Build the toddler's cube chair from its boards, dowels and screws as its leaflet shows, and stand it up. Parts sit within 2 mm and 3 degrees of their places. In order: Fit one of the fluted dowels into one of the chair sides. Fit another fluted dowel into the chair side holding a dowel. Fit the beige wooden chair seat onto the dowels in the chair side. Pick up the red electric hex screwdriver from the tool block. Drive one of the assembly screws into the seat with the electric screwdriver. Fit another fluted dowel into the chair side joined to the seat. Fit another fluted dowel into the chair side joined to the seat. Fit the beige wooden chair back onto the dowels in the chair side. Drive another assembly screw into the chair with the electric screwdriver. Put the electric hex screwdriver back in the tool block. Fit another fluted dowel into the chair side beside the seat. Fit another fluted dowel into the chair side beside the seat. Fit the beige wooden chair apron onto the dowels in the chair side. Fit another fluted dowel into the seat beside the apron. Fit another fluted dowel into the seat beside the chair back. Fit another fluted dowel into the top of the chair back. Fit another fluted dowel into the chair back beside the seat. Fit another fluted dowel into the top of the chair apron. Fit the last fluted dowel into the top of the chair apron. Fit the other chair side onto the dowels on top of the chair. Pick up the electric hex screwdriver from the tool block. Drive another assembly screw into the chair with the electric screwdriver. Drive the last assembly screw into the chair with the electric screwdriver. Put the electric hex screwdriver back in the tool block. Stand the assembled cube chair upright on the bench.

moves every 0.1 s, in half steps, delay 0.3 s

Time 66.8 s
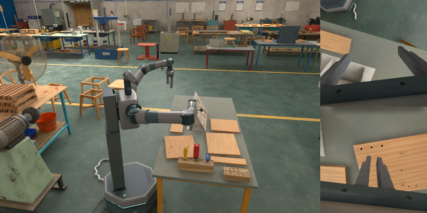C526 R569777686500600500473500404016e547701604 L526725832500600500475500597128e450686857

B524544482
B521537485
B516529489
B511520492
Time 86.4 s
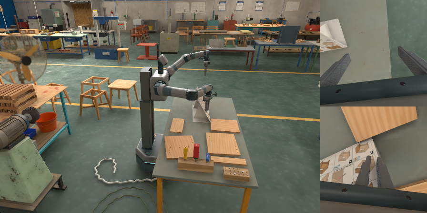C526 R622777776501600500437501422016e570701710 L641724927500600500516500599128e582686981

hold
hold
hold
hold
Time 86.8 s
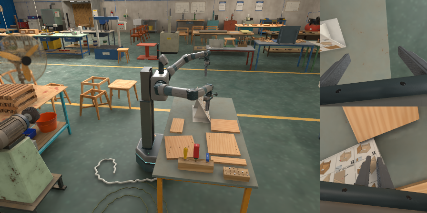C526 R623778778500600500437500422016e570701711 L642725929500600500516500599128e582686981

hold
R503502490501498498540 L501498494500494500500
R511504479503494499540 L506498485500484500500
R529512457506488497540 L517502471498466499500
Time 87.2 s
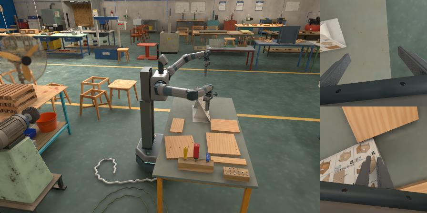C526 R623778777500600500437500422016e570701711 L642725928500600500516500599128e582686981

R544520437509480496531 L527504456499450497500
R557526417512474495500 L537506442499436497500
R566530403513470493500 L544508433498426499500
R571532397513470493500 L547514427496422498500e546482443
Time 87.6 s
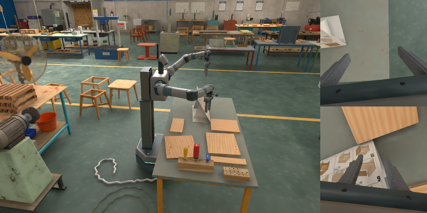C526 R625778775501600501440502420058e569703709 L643725927500600500507500600128e583685980

R571532397514468491500 L550518425496420500500e545484440
R571532397514468491500 L549522424496420500500e546486438
R571532397514468491500 L547524423496418500500
R571532397513470493500 L546526420496418500500
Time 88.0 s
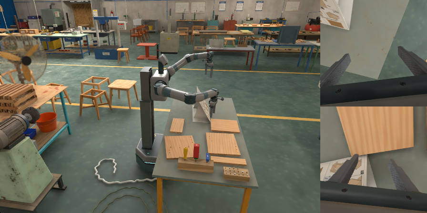C526 R636783760503600509453510412080e564709704 L651727916501600499467501594128e590683972

R568536404513470493500 L546528420496418500500
R554546427510476494500 L542530418495418502500
R535558450505484494500 L541532417495418502500
R517556475502492496500 L536534417495420502500e540504428
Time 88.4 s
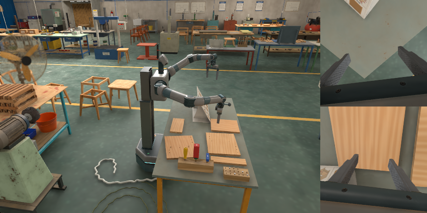C526 R648789742504598519471519406080e564715704 L659731903501600497427503568128e597681962

R506546489 L533536415495420502500e535502428
R501526498 L531536415492420503500e536504426
L530538412492418503500
L527542413493418505500
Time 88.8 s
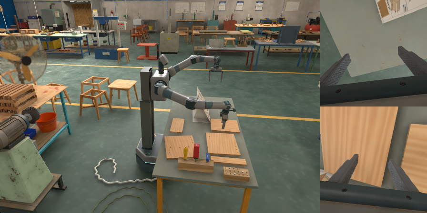C526 R656798731504597524483525405080e568722708 L667737889501600495403502525128e604681950

L524544411493418505500
L520544409495420506500
L518546408495420506500
L516546409494420508500
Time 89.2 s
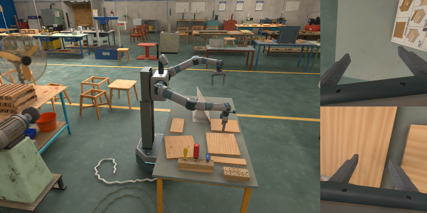C526 R656802731504597524483524405080e569724708 L672744873501600492403500477128e610682938

L511548409492418507500
L508548407493418510500
L505550408493420510500e517524419
L503550407493420510500e516526416
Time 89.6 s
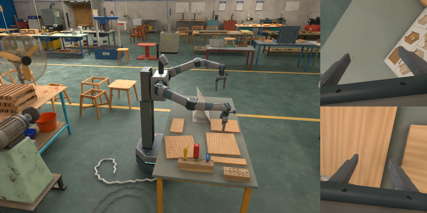C526 R656802731504597524483524404080e569724708 L676752858501600490424494435128e614685925

L500552408492420512500e513528419
L496552408494420512500
L492552408493420514500
L489552409494420515500
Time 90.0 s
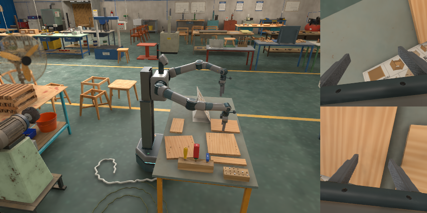C526 R656802731504597524483524404080e569724708 L677761841500599486464487408128e617688912

L485552407494420515500
L482554409494420515500
L478554408493422517500
L477552409493422517500
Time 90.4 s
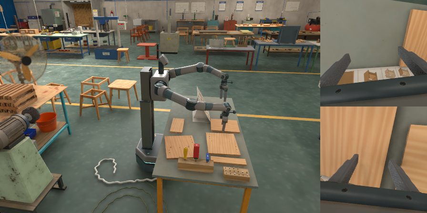C526 R656802731504597524483524404080e569724708 L677770825499598483512483402128e619693899

L473552409494422520500
L471552413496420521500
L468552418496422521500
L472550424496422521500
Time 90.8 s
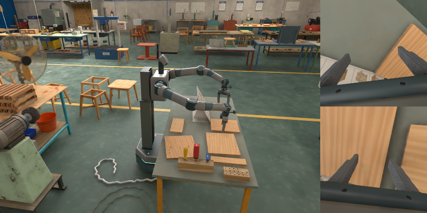C526 R656802731504597524483524404080e569724708 L674780809498598479557484419128e618699886

L473552434496426521500
L478560450496440516500
L483568467496458512500
L489562483497478505500
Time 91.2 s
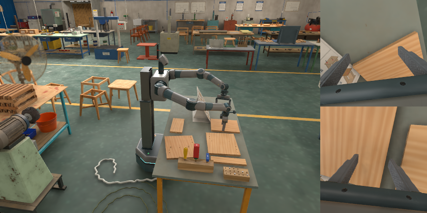C526 R656802731504597524483524404080e569724708 L669789794496597476588492454128e616705874

L494550495
L497528501500498500500
hold
hold
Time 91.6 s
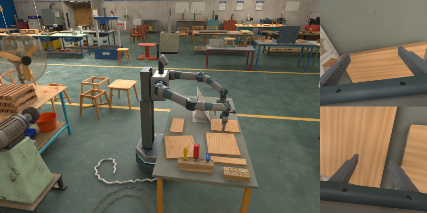C526 R656802731504597524483524404080e569724708 L666800787495596473598500482128e615713868

hold
hold
hold
R498496504 L497496505
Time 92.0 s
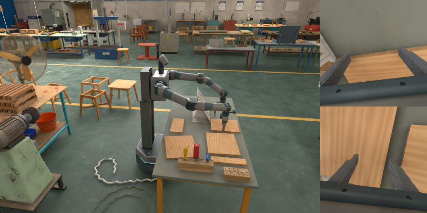C526 R656802731504597524483524404080e569724708 L666804787495596473598500483128e615716867

hold
R497496505
hold
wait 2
R499504502 L496502503
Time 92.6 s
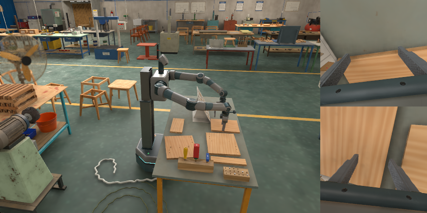C526 R656802731504597524483524404080e569724708 L666804787495596473598500483128e615715867

R499510502 L495510504
R499520502 L495520504
R497524501498500499500 L496526503
R497524501 L496524503
R498520504 L496520500
R499510511 L496510495
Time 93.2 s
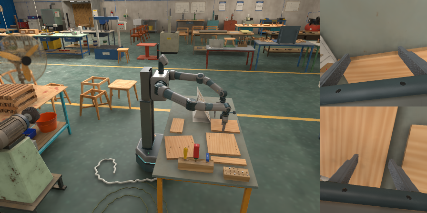C526 R656804731504597524483524404080e569725708 L666806787495596473598500483128e615716867

R502504519 L496504487
R501498523 L494500481
R501498525e511498513 L492498480
R501498521 L492498485
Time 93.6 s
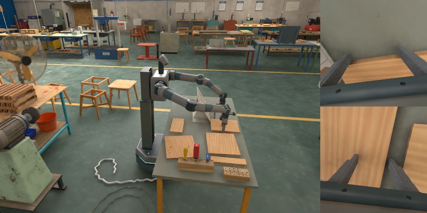C526 R656808731504597523483524404080e569727709 L666810787495596473598500483128e615719866

R501496521 L489496486497500501500
R501492521 L489496486
R501488521503500499500
R501480521498500499500
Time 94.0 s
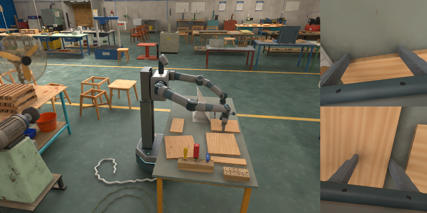C526 R657808733504598522483522404082e570726709 L666810785496597474599500483128e613721863

R502472522493500501500
R501462523490500502500 L489496487
R501456528486498502500
R502448530483498502500 L489496490
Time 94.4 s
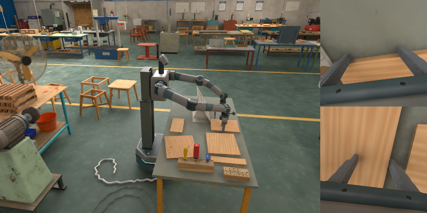C526 R657808733504598520483520404082e570725710 L666810785495597475598500483128e613721862

R503444533478498504500
R505436539473500504500 L491492491
R505432543470500505500 L492492494
R506428550466500505500 L492492494
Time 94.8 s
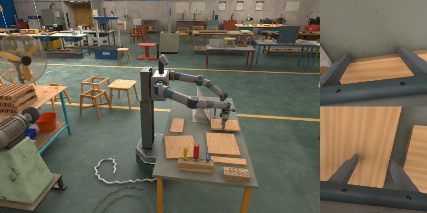C526 R657802734502600509483509402082e572720711 L666811785495597475598500483128e613721862

R507426556465498507500 L493492496
R509428561462498507500 L493492496
R509430565462498507500 L493492496
R509436570463498506500 L493492496
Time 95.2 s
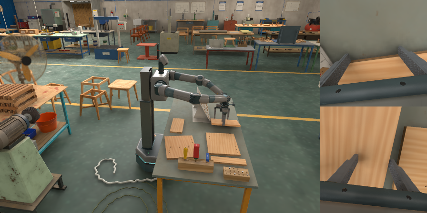C526 R657792737498599489482488402082e578712718 L666811786496597475598500483128e613721863

R509438574469498504500 L493492496492500503500
R510442580473500504500 L492490498482500504500
R511448582478500504500 L493490496470500505500
R512456585482500504500 L493488496461500507500
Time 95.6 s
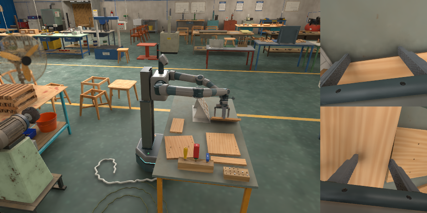C526 R659780744494593464484463408082e587703732 L666811787496597475599500483128e614720865

R510462584483498502500 L493488492455500508500
R510472580486498502500e527492595 L492488489455500508500
R511480575487498502500e522490597 L493490487456498507500
R509488570490498502500e520488596 L494492490461498507500
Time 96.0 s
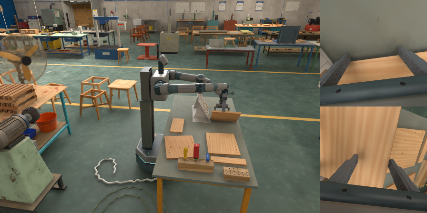C526 R660770755490585448485447417082e594699748 L666811788494593465598500483128e617721873

R509492565493498501500 L495494493463498506500
R507496560 L497494494468498506500
R506498557507498499500 L497494496473498504500
R507498556519498498500 L499496497482498504500
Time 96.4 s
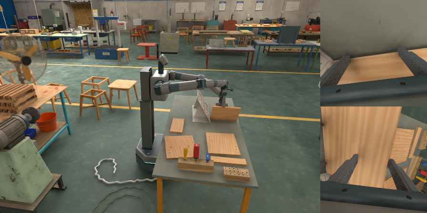C526 R662763766489577438486437424082e598695765 L666809788490582444598500482128e620727887

R507498556527500496500 L497498501490498502500
R507498556537500494500 L500500504
R507496556545500492500 L502500510
R506498553547498493500 L502498514
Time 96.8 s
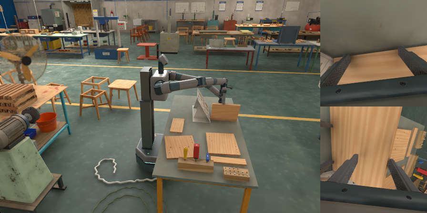C526 R664760775489576436487435425082e599694774 L666809788488572431598500482128e620735894

R505500547544498493500 L503498520
R505502543539500493500 L502498522
R503504538537500494500 L502500522
R503506533532500494500 L501498516
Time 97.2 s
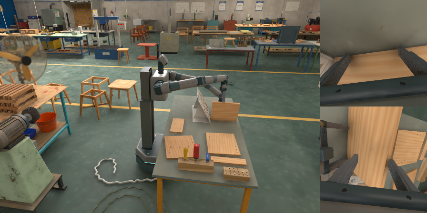C526 R665757784492587452485451414081e598691772 L666809789488570430599500483128e620735897

R501508525527500496500 L501498512
R501512516 L499498506
hold
hold
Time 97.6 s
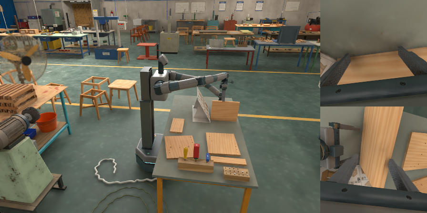C526 R667755791495595468484468407081e597690767 L667809793488570430599500483128e620735900

hold
hold
hold
R497516501507500499500
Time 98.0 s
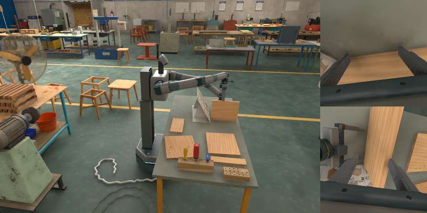C526 R667754793496596473484473405081e597690766 L667809794488570430599500483128e620735901

L499500497
L500500496
hold
L499500497
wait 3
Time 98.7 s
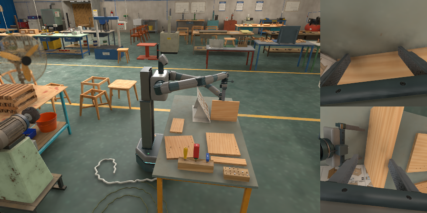C526 R667754793496596473484473405081e597690765 L667809793488570430599500483128e620735900

R498512504
R499508506
R498498504
R497490496
R493490478
R490494463
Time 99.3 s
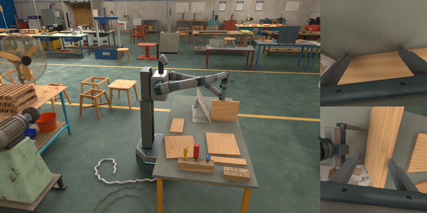C526 R667754793496596474484473405081e597690766 L667809793488570430599500483128e620735900

R486506466504500493500
R487518477504498484500
R483516489507496470500
R479504493509496457500
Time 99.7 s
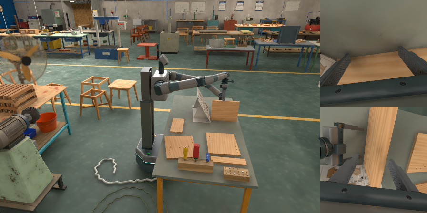C526 R666754790496597476484475404080e596689762 L667809793488570430599500483128e620735900

R471492494512494446500 L498494504
R466486496513494439500 L497488510
R468488497514492438470 L499480520
R479500498514492442500e443512405 L503468533
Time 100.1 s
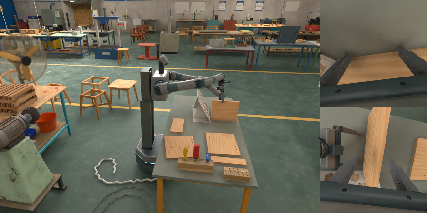C526 R664756787515597479481482403080e591687747 L667809793488570430599500483128e620735900

R495518497512494455500e462528431 L507456547
R520546497508496472500e492542469 L508448554
R539566493e513552496 L508450554
R551576493e527556514 L505460543
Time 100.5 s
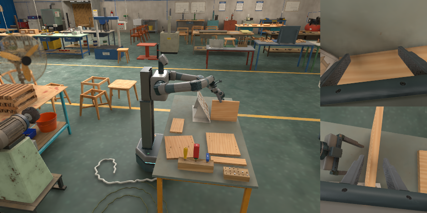C526 R660755786550586487481496402050e579686727 L668806797488571430599500483128e620733903

R549574492e526552516 L503470529
R539560493 L499482515
R525540495
R513520498
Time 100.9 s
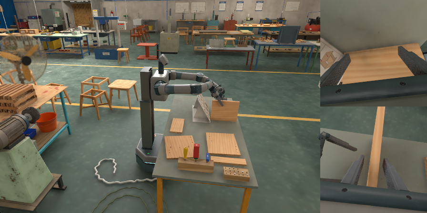C526 R667766785556582489482500402050e579693724 L669798805488570430599500484128e621728912

hold
hold
R499498502500500500460
R497498501500500500460
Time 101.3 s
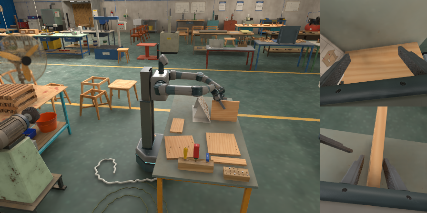C526 R671773784556582489482500402050e582698725 L669796806488570430599500483128e621726913

R497498501500500500471
hold
hold
hold
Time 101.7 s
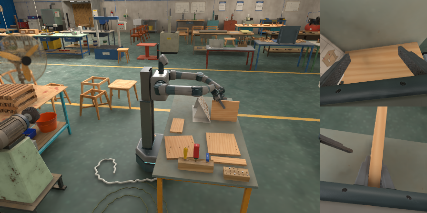C526 R671773784556582490482500402018e582699725 L669796806488570430599500483128e621726913

hold
hold
R498498499 L496498503
hold
L498496504
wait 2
L497498501
R497498501
L495496504
L495490513503498499500
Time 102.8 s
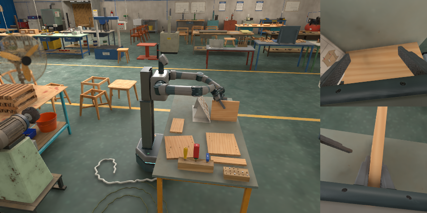C526 R671773784557582490482500402018e582699725 L669796806488570430599500483128e621726914

R497494501 L492482529506496501500
R497484501 L487466556511494501500
R497466501e501496503 L479454579514492503500e493430562
R497436501e495470504 L475440600517490502500
R498410504e491454504 L472434611520488501500
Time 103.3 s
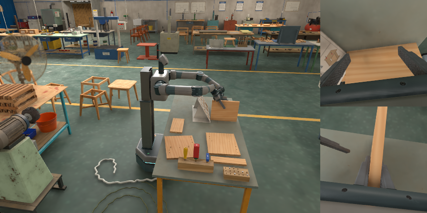C526 R671773784557582489482500402018e582699725 L669795809489572431599500485128e621724916

R495392502 L471430618521486502500
R495398502 L470430619523486503500
R497416501 L471430618523486503500
R497444501 L472432619523488503500
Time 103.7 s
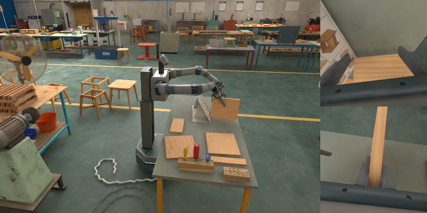C526 R671764784555583490482500402018e581695725 L665785826493578438600502491128e618710929

R499468502 L472430619523488503500
R497482501 L471430620525488504500
L470430619525486504500
L470430619525486504500
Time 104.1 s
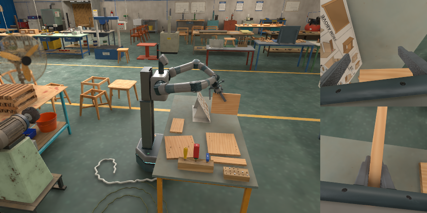C526 R671751784556582490482500402018e579687726 L661774846497585448600504501128e611694943

L470430619523486503500
L470428619523488503500
R497494501499500497500 L469428621523488503500
L470428619522488505500
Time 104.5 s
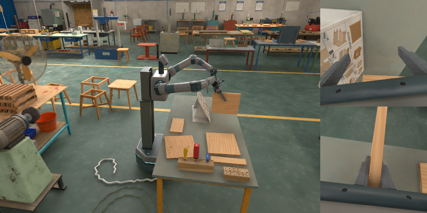C526 R671751784556582490482500402018e579687726 L657762866500592460599505510128e602681954

L470428619522486505500
R496492500501500498500 L470428619525486504500e454478541
L470428619525486504500
L470428619525486504500
